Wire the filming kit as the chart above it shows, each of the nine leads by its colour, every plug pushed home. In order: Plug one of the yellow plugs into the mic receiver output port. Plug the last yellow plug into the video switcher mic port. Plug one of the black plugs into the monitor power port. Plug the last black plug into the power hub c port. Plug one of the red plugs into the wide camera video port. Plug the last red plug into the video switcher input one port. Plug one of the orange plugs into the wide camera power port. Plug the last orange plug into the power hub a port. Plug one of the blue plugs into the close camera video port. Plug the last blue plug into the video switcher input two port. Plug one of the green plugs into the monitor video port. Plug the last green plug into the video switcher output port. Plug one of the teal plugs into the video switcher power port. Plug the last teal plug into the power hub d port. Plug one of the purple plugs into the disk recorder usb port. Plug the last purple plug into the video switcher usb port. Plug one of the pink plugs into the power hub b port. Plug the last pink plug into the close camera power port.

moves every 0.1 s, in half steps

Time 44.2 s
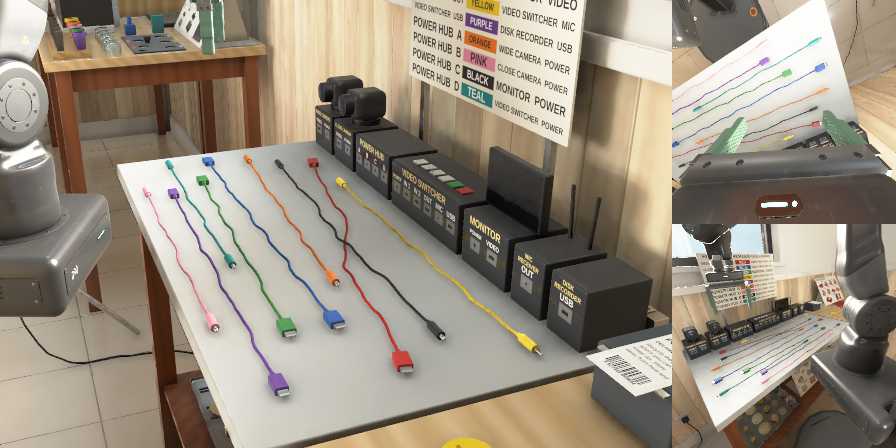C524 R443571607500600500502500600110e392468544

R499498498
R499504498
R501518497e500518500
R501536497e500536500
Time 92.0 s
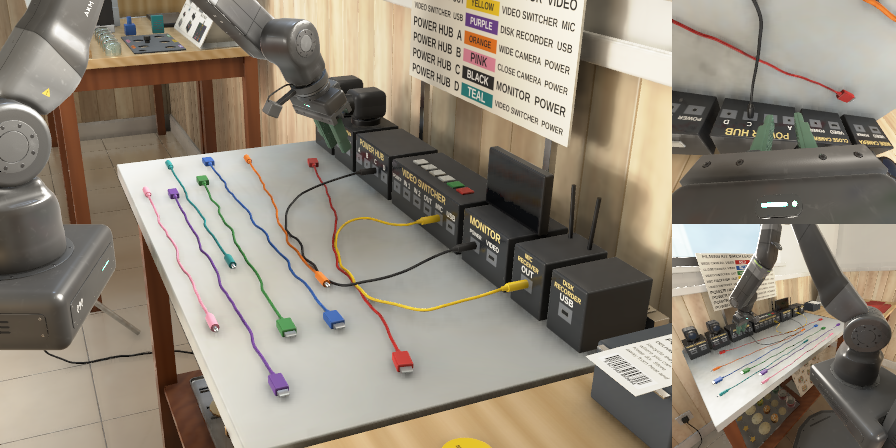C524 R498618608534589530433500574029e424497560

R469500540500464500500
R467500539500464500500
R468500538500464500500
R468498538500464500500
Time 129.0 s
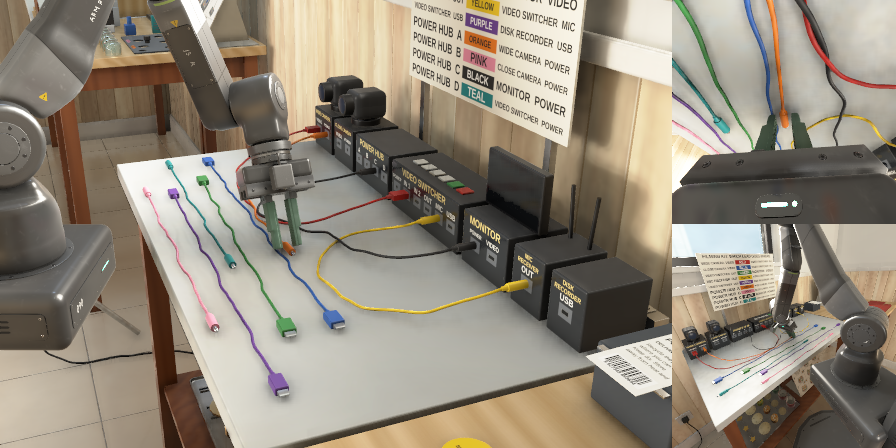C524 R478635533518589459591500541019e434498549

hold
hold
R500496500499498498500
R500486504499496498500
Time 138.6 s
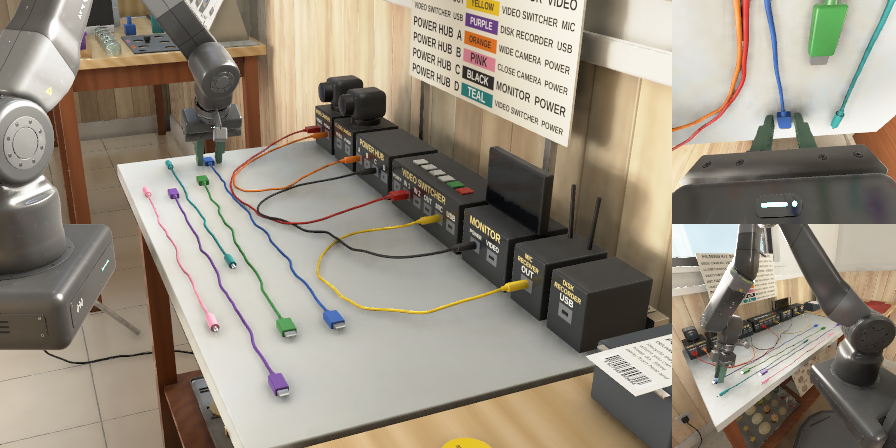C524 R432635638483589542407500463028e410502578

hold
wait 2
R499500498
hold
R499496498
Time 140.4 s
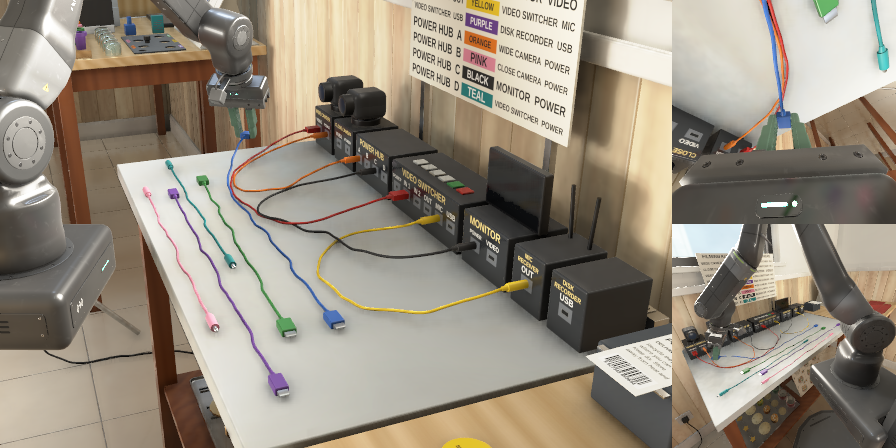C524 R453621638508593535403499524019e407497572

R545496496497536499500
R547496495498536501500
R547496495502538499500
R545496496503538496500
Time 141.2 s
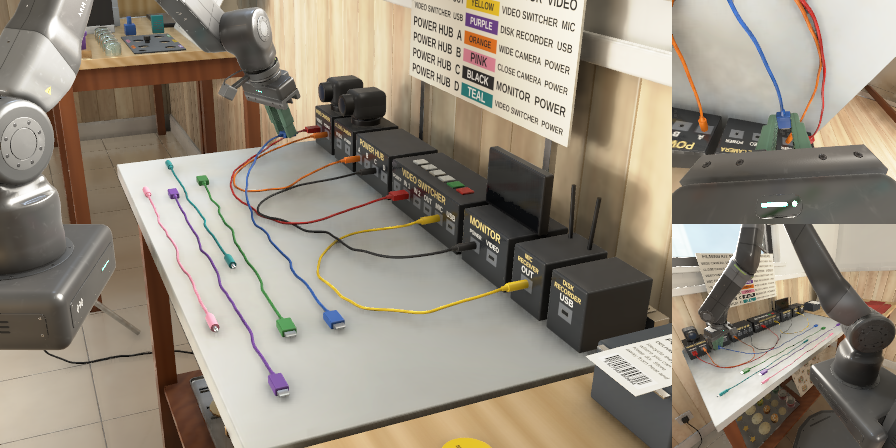C524 R474620636529592527431500572019e412500574

R545500496506536494500
R546506497505536493500
R546516500503534494500
R543524504503530496500
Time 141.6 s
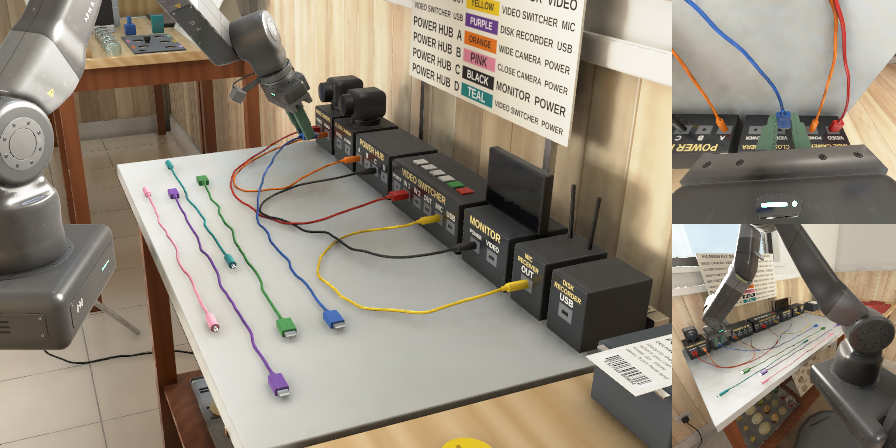C524 R484622636539590521452500588019e416504578

R535524506501522497500
R523520505501514497500
R511510503
R502502499500502500500
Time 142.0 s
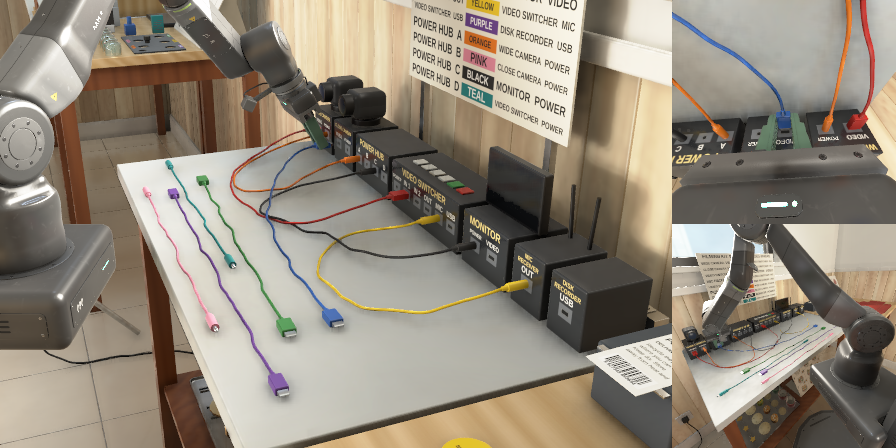C524 R490627638543589517463500593019e420510582

hold
hold
R507498501
R513498502
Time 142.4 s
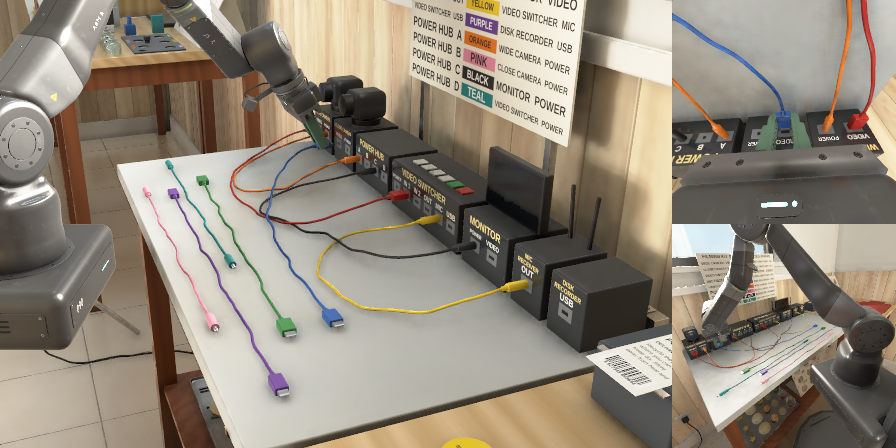C524 R491627638542589516463500593019e420510582

R515498503
R515498503
R515498506
R515498506
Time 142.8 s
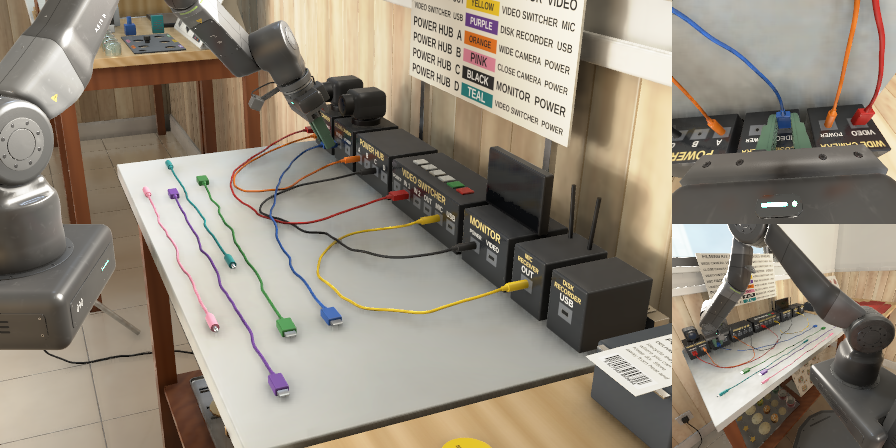C524 R493627639542589516464501593019e422512583

R519498506
R520498507
R516498505
R511498503
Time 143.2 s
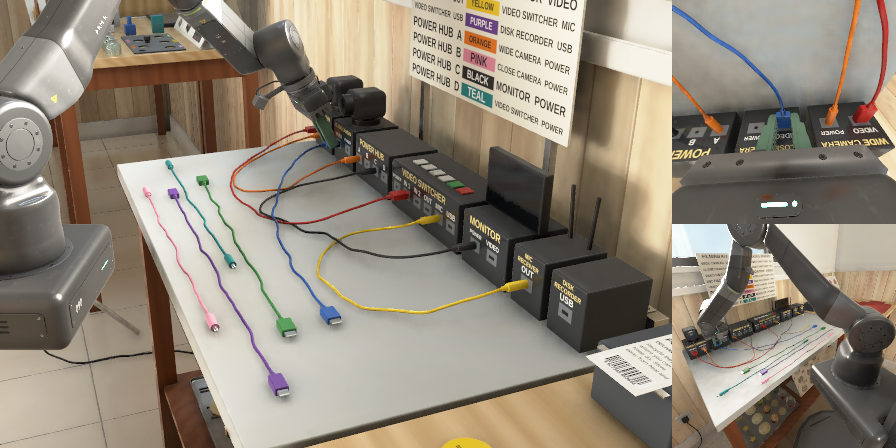C524 R495627640541590516464500593019e423513583

R504498500
R499498498
R496498497
R498498496502500499500
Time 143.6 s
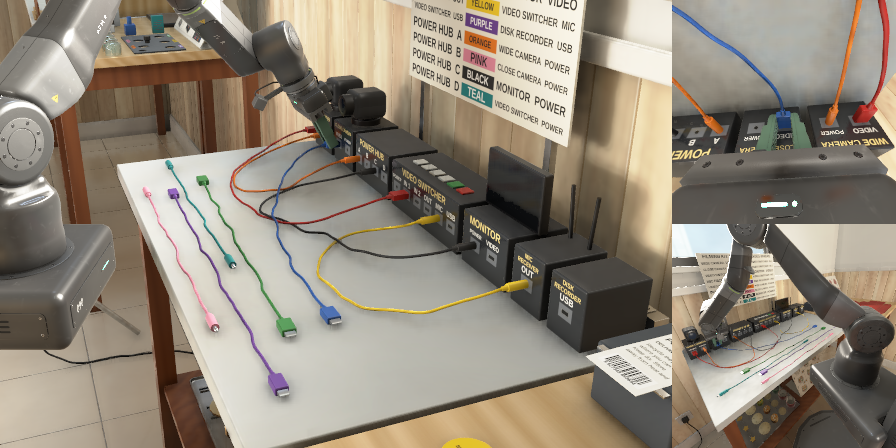C524 R495627640542589516464500593019e422512583

hold
hold
R498498496500500500510
R498498496500500500509
hold
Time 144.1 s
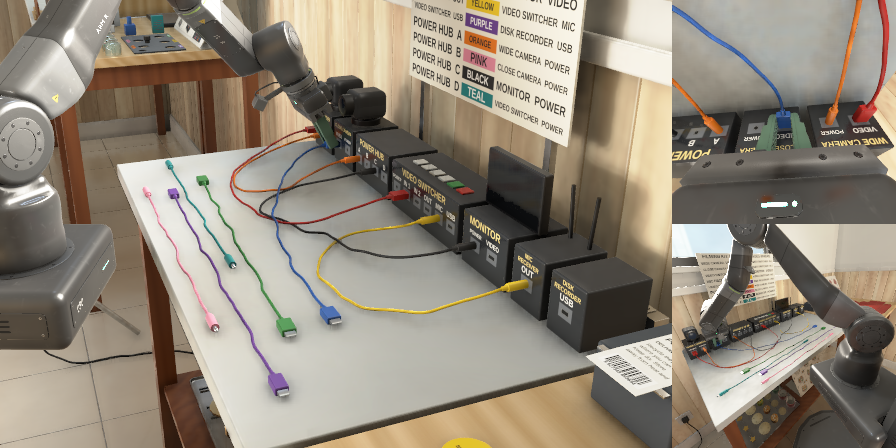C524 R495627640542589517463499593020e422512582

hold
hold
hold
R495490498
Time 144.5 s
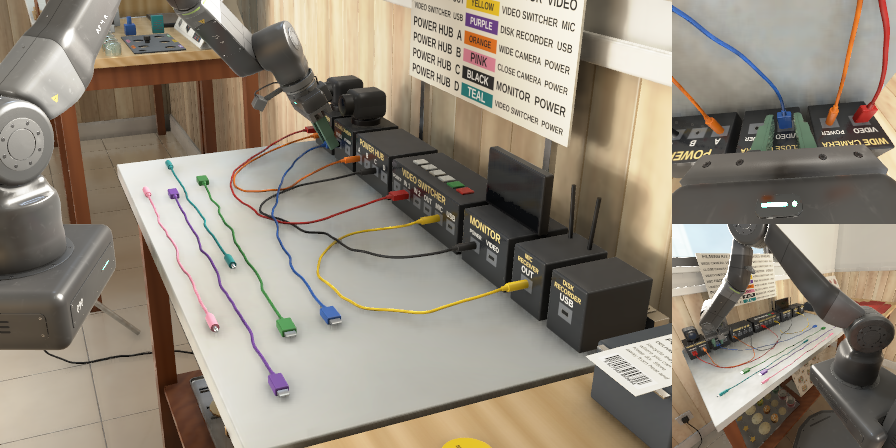C524 R495627639542589517464500593028e422512582

R488476495
R482462480500502500500
R479454457500508500500
R484464429500516500500
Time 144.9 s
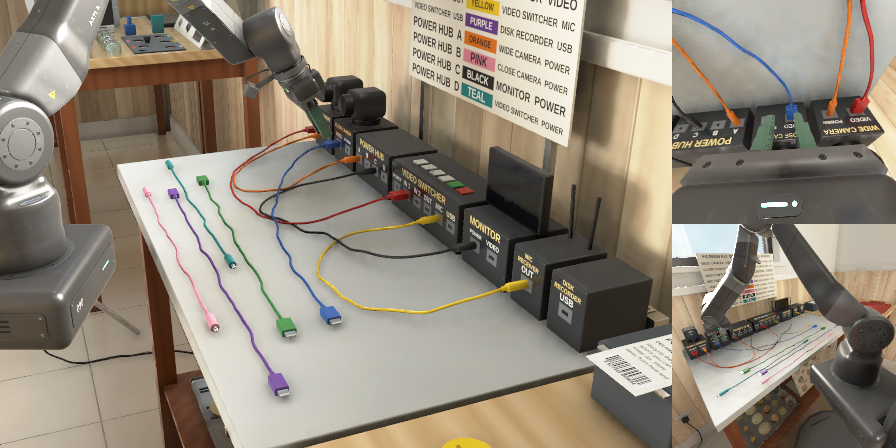C524 R491619633543589515467500595028e419506578

R494482405500524500500
R501496393500528500500
R502500387500528500500
R499500386500528500500
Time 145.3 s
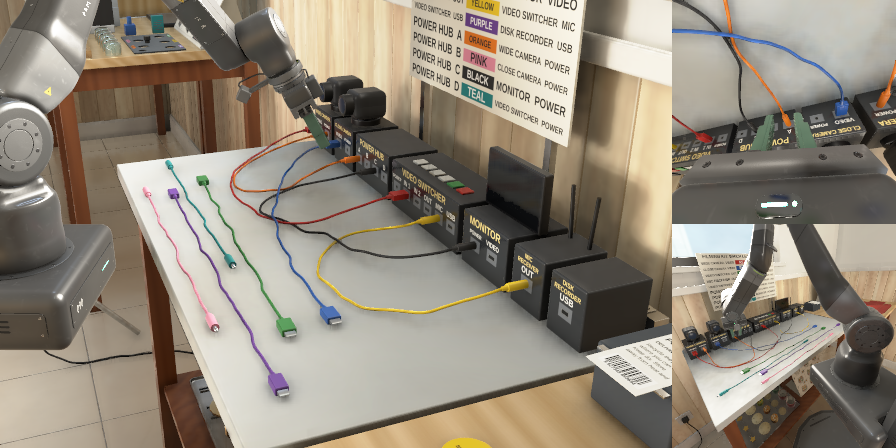C524 R491618609545589506487499599028e418498568

R499500386500528500500
R500500388498528501500
R502500387498528501500
R501500385499528498500
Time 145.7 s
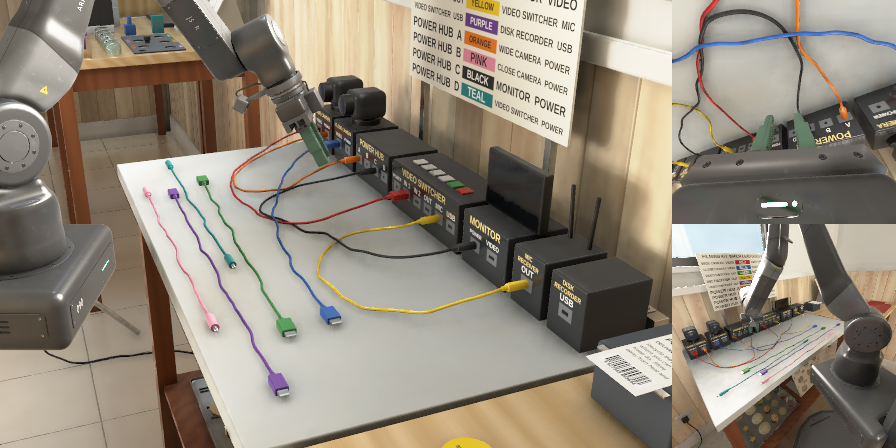C524 R492618584545589496509500600028e419494558

R499500386499528498500
R499500389500528500500
R500500388500528500500
R499500386500528500500
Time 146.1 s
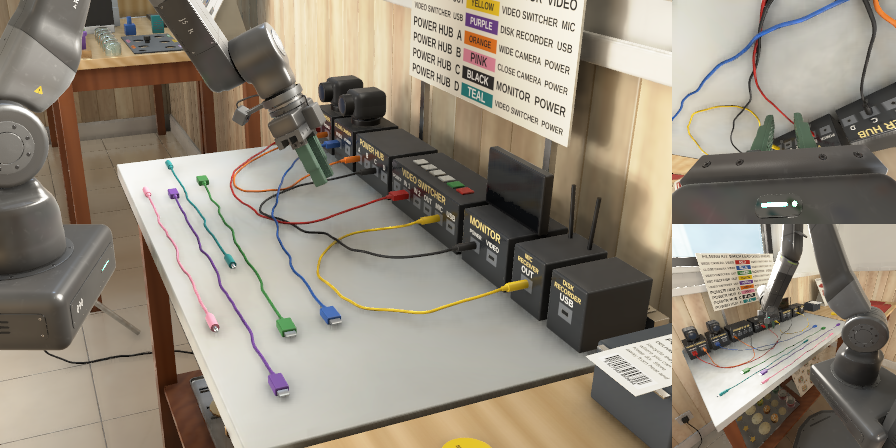C524 R492619560543589487530499595028e421491548

R499500386498528501500
R499498386498528501500
R500498388500528500500
R499500389499528498500
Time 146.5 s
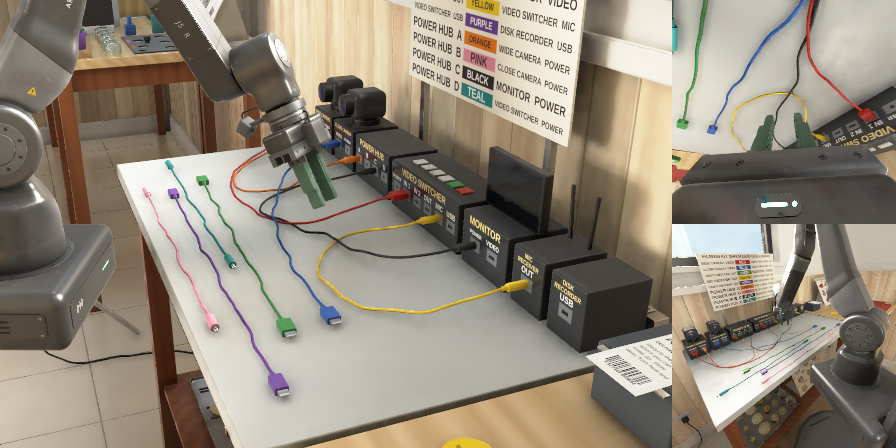C524 R493619535539589478549499587028e424489537

R499500389497528499500
R499500389498528501500
R500498388500528500500
R500498388499528498500
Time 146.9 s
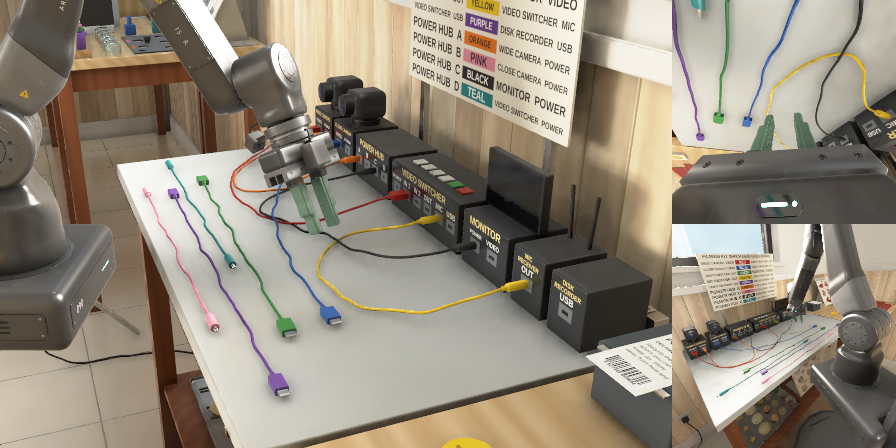C524 R493619510534589470567500574028e427488527

R499498389499528498500
R500502395498530501500
R498508405498532501500
R497520428497534499500
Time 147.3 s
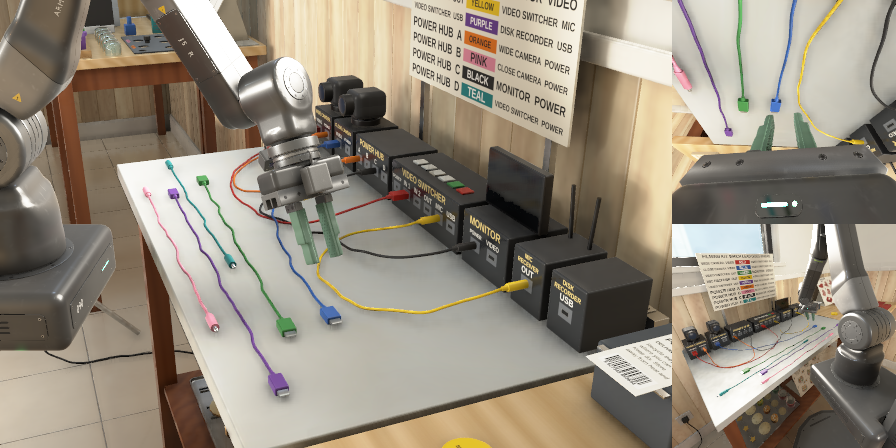C524 R493621488525589463582500557028e431490518

R499530457499534498500
R498532480500530500500
R497524495498522501500
R498512501498512501500
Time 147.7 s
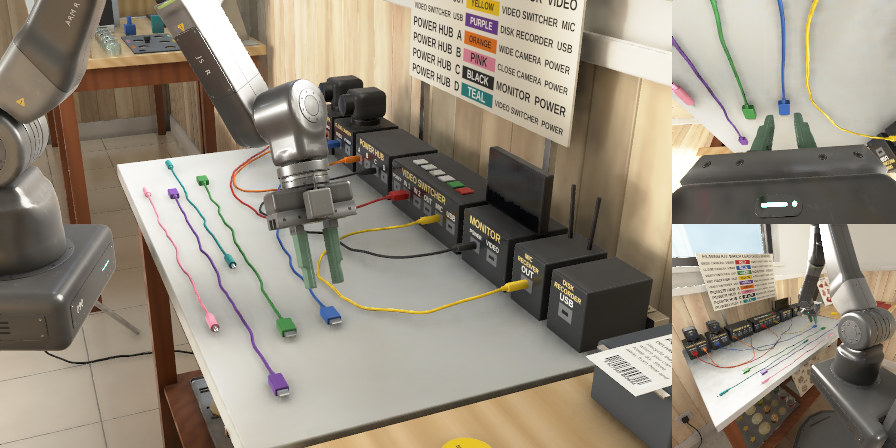C524 R493627484517589458592500539028e438495516

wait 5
R498500501
hold
hold
R498498501
hold
R499500498
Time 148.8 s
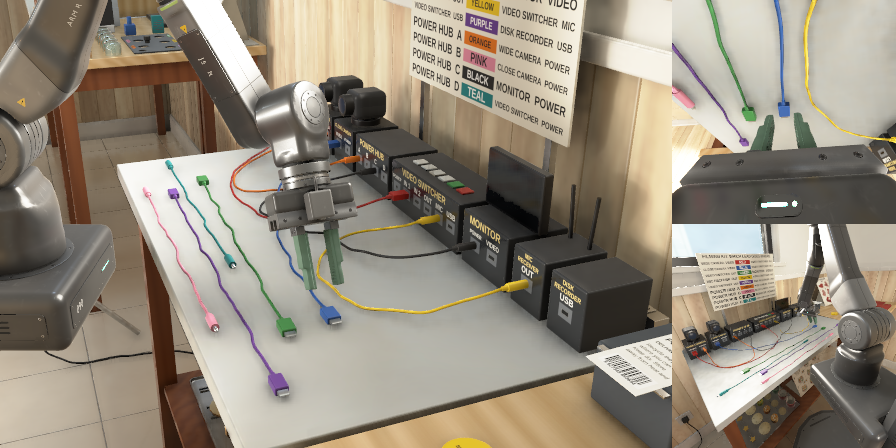C524 R493627484517589458592501539028e439495517

R501508493501502497500
R505518488
R506526485500502500500
R504530486
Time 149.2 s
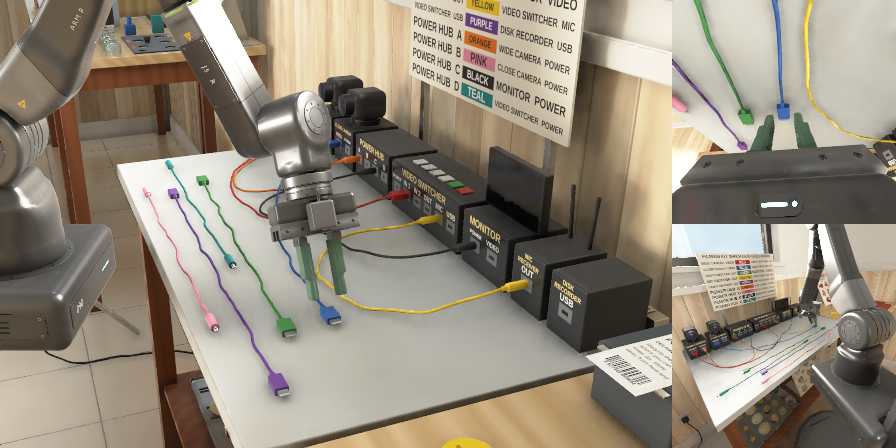C524 R494631482517589458593500537028e443498515

R501526490500502500500
R498520496
R498510501
hold
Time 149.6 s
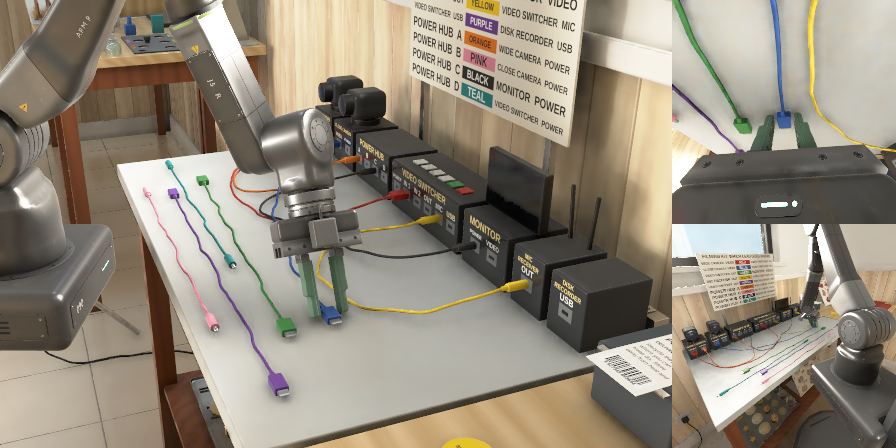C524 R494636481517589458593500537028e447501513

hold
R499498498500500500472
hold
hold
hold
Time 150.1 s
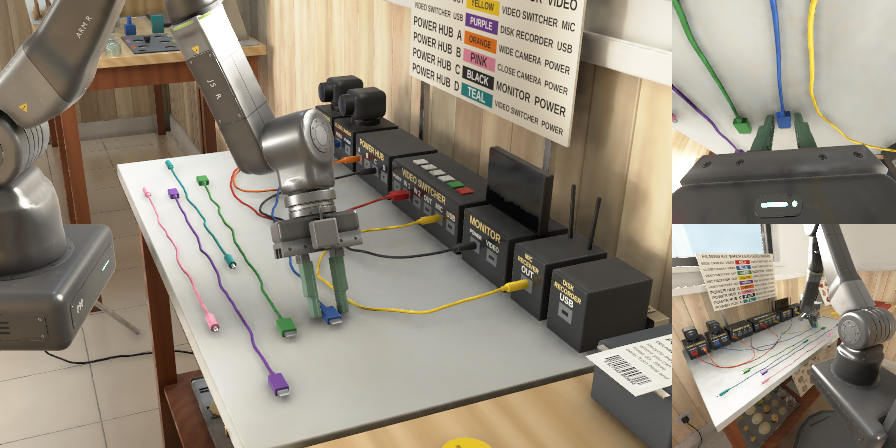C524 R494636481516589458593500537028e447501513

hold
hold
R498496501
R500484504500496500500
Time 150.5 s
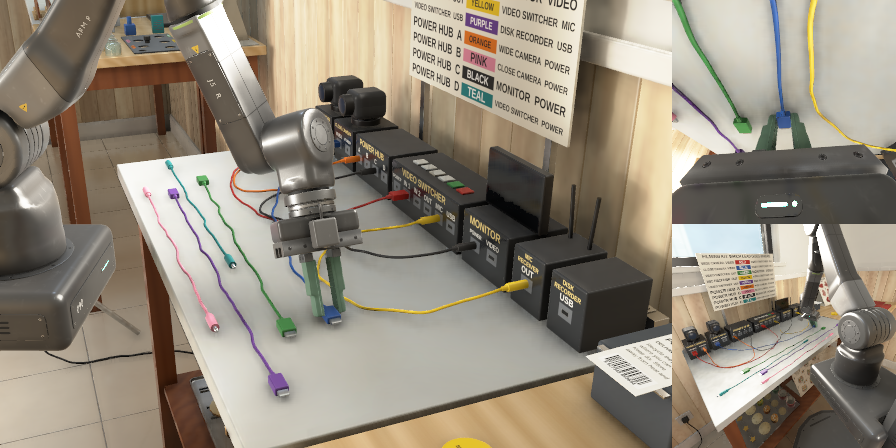C524 R494635481517589458593500537019e447501513

R502466512500490500500
R505446527500482500500
R512436539503474501500
R516450550504468503500
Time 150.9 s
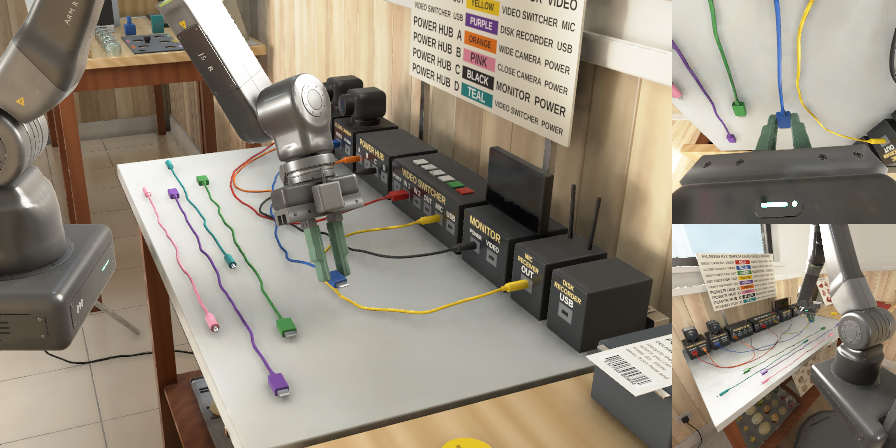C524 R497623488523590462586500551019e438494517

R518474558505466504500
R518490563506464503500
R518496563507464505500
R518496563505464504500
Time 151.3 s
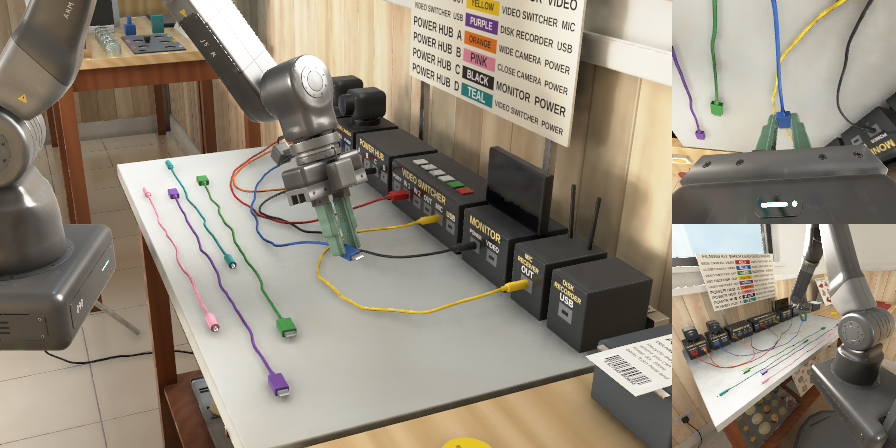C524 R501621501528592473569500573019e434492522

R519496565505464504500
R519498565505464504500
R519498565504464503500
R518498566501464502500
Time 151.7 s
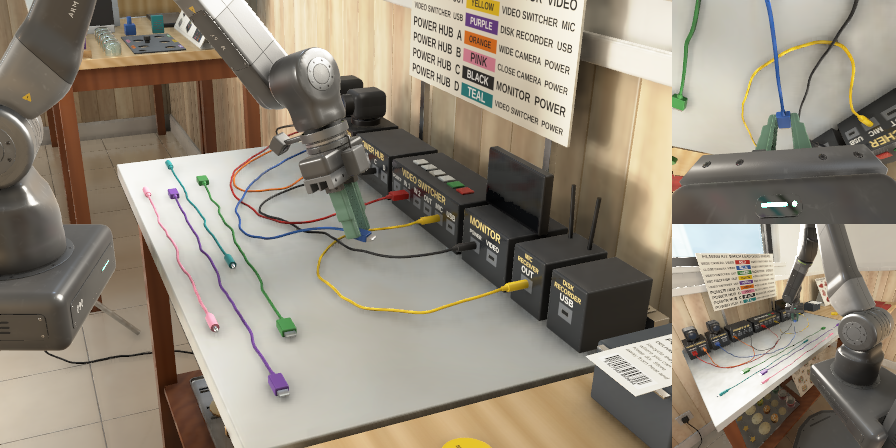C524 R505621516532593484546500589019e433492527

R519496567501462502500
R518496566500462500500
R518496566501464497500
R518496566500464496500
